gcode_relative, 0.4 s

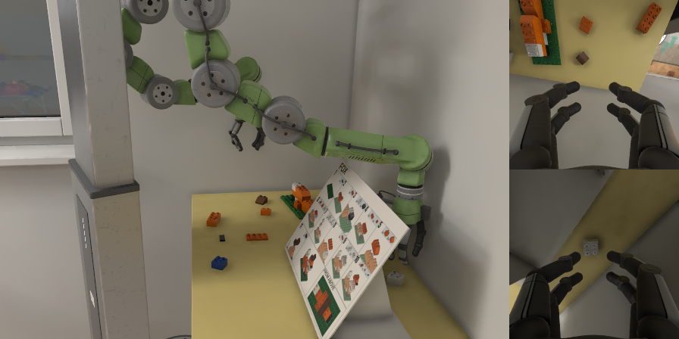R 484 -464 85, 1 -3 -100, 95 30 0, 38, tips 18 -27 147, 18 27 147, -18 27 147, -18 -27 147. L 412 191 200, 0 1 -100, -97 24 0, 42, tips 18 29 146, 18 -29 146, -18 -28 146, -18 29 146. Base. Camera -350 -1169 654, 48 82 -33, 87 -50 1

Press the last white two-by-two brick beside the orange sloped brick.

T1 G91 G1 X-2.3 Y-8.4 Z-31.2 A0.0 B-0.1 C0.6 S37.9
T2 G91 G1 X0.2 Y-0.3 Z-0.1 A0.0 B0.0 C0.0 S41.7
